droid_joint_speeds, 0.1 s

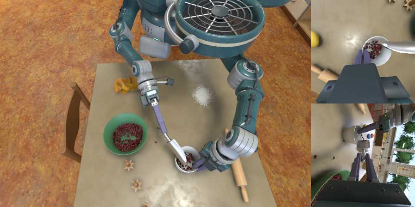R joints 75 -20 -79 56 -131 30 -62, 409 301 714, 42 82 -39, 26 30 92, 14. L joints 91 64 -87 47 99 -81 -17, 411 461 638, 26 -13 -96, 0 -99 13, 4. Torso joints 223. Camera 580 422 1249, -37 -34 -86, -67 74 0

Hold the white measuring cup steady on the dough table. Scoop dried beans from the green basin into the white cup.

[-0.07, -0.04, 0.16, 0.07, -0.26, 0.26, 0.56, 1.00, 0.00, 0.00, 0.00, 0.00, 0.00, 0.00, 0.00, 1.00, 0.000]
